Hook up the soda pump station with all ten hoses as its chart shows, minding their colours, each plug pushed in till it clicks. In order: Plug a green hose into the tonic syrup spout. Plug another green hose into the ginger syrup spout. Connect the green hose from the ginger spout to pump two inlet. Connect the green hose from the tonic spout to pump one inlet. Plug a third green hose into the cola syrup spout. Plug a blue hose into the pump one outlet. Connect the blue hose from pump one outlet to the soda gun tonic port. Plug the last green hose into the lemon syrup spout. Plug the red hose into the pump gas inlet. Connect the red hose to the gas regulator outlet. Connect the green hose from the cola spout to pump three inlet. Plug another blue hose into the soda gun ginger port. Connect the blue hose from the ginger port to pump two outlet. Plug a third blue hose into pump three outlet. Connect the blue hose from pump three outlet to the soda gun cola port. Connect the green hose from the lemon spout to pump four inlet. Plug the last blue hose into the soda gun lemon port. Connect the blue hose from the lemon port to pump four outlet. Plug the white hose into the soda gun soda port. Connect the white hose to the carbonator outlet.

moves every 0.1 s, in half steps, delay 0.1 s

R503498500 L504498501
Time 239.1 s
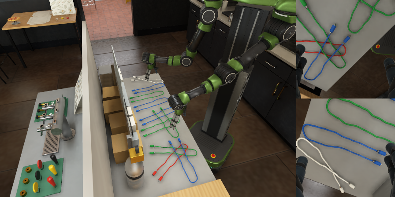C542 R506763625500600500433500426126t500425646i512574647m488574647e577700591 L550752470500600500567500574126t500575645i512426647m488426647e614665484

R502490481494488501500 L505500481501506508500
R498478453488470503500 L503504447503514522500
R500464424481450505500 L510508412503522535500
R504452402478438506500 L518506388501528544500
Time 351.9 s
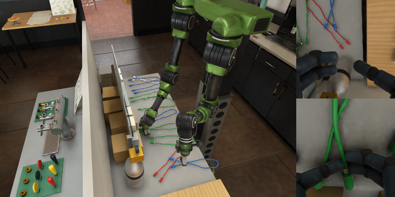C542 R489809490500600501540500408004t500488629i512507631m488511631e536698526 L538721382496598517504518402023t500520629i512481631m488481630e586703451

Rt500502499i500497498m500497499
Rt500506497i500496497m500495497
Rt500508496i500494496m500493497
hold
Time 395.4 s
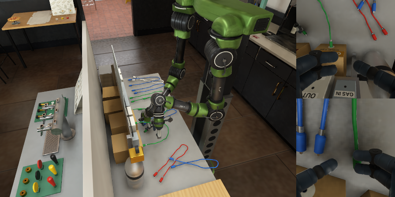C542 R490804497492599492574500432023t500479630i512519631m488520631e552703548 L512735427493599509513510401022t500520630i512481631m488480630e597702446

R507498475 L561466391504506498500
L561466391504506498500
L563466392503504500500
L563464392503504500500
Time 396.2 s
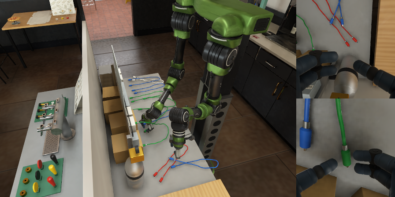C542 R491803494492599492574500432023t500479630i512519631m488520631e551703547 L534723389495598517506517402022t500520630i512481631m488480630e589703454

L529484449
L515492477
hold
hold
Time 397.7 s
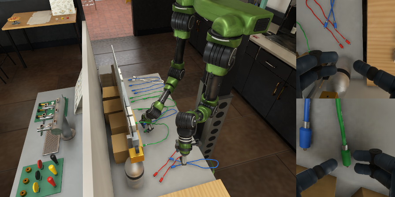C542 R491803494492599492574500432023t500479630i512519631m488520631e551703546 L538721383495598517505517402022t500520630i512481631m488480630e586703451

R506524502
R503520502
R502518501
R500516500
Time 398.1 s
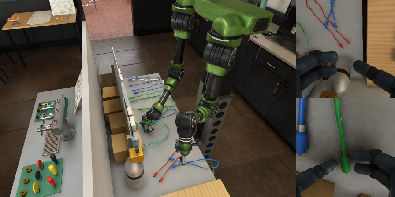C542 R491808494493599492575500434023t500479630i512519631m488520631e549703545 L538721383495598517505517402022t500520630i512481631m488480630e586703451

R502512501
hold
Rt500504500i500496500m500496500
Ri500495500m500495500
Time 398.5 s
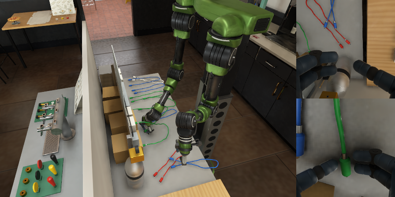C542 R491809494492599492575500434023t500480629i512519630m488520631e549703544 L538721383495598517505517402022t500520630i512481631m488480630e586703451

Rt500504501m500495500
Rt500504501i500496501m500495500
Ri500496501m500495500
R503504502t500498501i500496501m500500499
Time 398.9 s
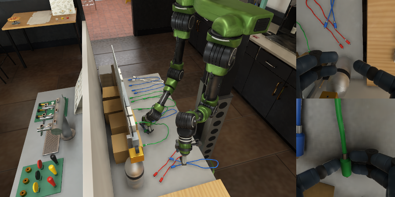C542 R491809494492599492575500434013t500484628i512514630m488515631e549703544 L538721383495598517505517402022t500520630i512481631m488480630e586703451

Rt500502499i500498499m500497498
Rt500510494i500494496m500492495
Rt500517489i500489493m500487493
Rt500517488i500488493m500486492
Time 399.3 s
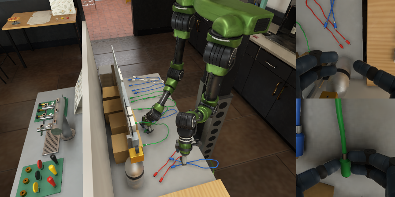C542 R491809494493599492575500434009t500486627i512511629m488513630e549703544 L538721383495598517505517402022t500520630i512481631m488480630e586703451

Rt500516489
Ri500487493
hold
hold
R502492501
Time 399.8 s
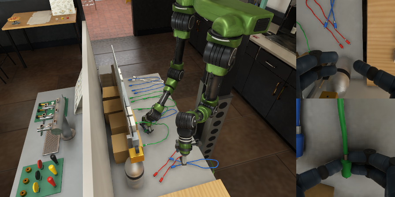C542 R491809494493599492575500434008t500487626i512511629m488513630e549703544 L538721383495598517505517402022t500520630i512481631m488480630e586703451

R502482504
R500470507
R498460519
R491448544
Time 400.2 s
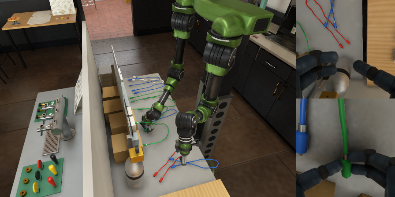C542 R491805495493599492575500434008t500487626i512511629m488513630e551703547 L538721383495598517505517402022t500520630i512481631m488480630e586703451

R489434567
R492412562
R501392538
R507380518
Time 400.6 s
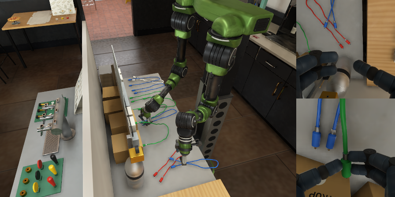C542 R489790505493599491575500434008t500487626i512511629m488513630e560703558 L538721383495598517505517402022t500520630i512481631m488480630e586703451

R510378507
R510390503
R509410502
R506444499
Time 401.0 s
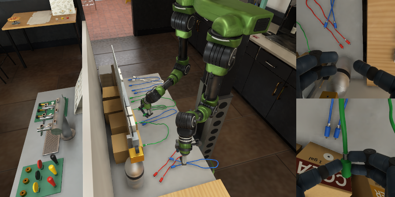C542 R490770506492599491575500434008t500487626i512511629m488513630e564702563 L538721383495598517505517402022t500520630i512481631m488480630e586703451

R503474500
hold
hold
R502498501
R502494501
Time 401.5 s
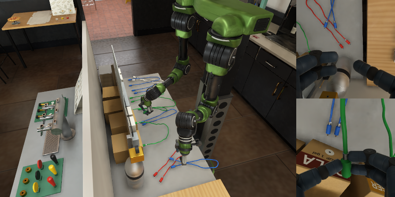C542 R491767505493599492575500434008t500487626i512511629m488513630e564702563 L538721383495598517505517402022t500520630i512481631m488480630e586703451

R502466497500504500500
R502434491500510500500
R502404484501516498500
R503390477501520498500
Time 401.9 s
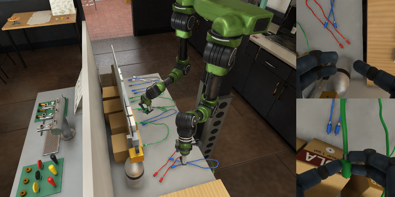C542 R491760504492599492572500431008t500488626i512511629m488513630e563703562 L538721383495598517505517402022t500520630i512481631m488480630e586703451

R505390458501522498500
R509404436501522498500
R516434411496516502500
R522462393491510508500
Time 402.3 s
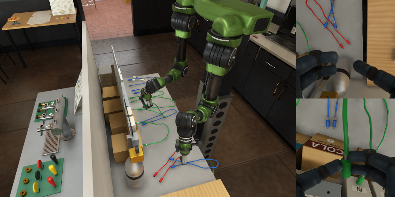C542 R492742496491599493562500422008t500488626i512511629m488513630e555703553 L538721383495598517505517402022t500520630i512481631m488480630e586703451

R525484383486504512500
R527494380484502511500
R526500381481504508500
R522508383482508504500
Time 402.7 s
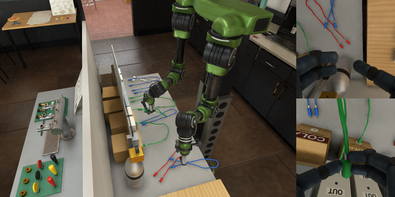C542 R495739478485598487560499420008t500488626i512511629m488513630e552703546 L538721383495598517505517402022t500520630i512481631m488480630e586703451

R514534397487516497500
R502564416495524491500
R488592443504532485500
R477602465511536483500
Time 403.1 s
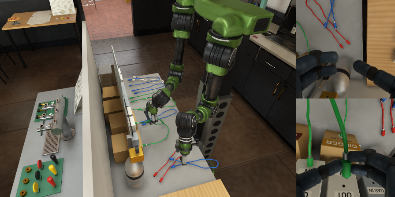C542 R498746457484597482551492414008t500488626i512511629m488513630e546700530 L538721383495598517505517402022t500520630i512481631m488480630e586703451

R465582480515532484500
R457552487517524488500
R459526491515514491500
R465512493510508493500
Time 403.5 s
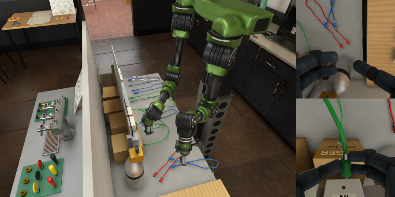C542 R492760452490599492534496406008t500488626i512511629m488513630e540696519 L538721382495598517505517402022t500520630i512481631m488480630e586703451

R478504499505504496500
R490500500
hold
hold
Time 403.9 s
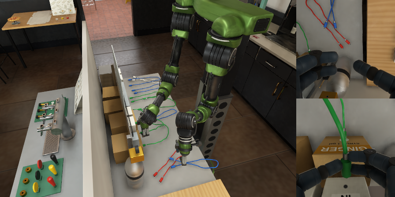C542 R488762451493600498531500405008t500488626i512511629m488513630e535693513 L538722383495598517505517402022t500520630i512481631m488480630e586703452

hold
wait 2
R502498504
hold
hold
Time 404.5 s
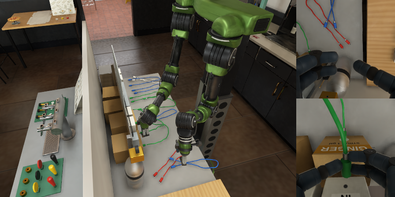C542 R488762451493600497531500405008t500488626i512511629m488513630e535693513 L538721383495598517505517402022t500520630i512481631m488480630e586703451

hold
R489498501501500498500
R479498501
R476498499501500498500
R480498500501500498500
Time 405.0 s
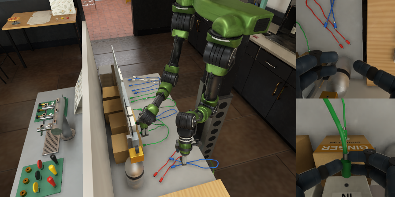C542 R485761451494600498531500405008t500488626i512511629m488513630e533691511 L538721383495598517505517402022t500520630i512481631m488480630e586703451

R481498498
R481498498
R480496497
R478496499
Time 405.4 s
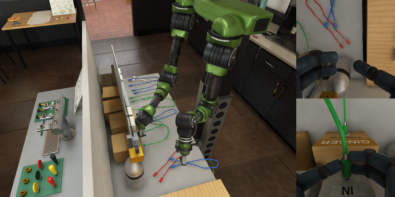C542 R482762451494600499531500405008t500488626i512511629m488513630e531690509 L538721383495598517505517402022t500520630i512481631m488480630e586703452

R474496495
R469496494
R471496495 L498500503501500498500
L496500502
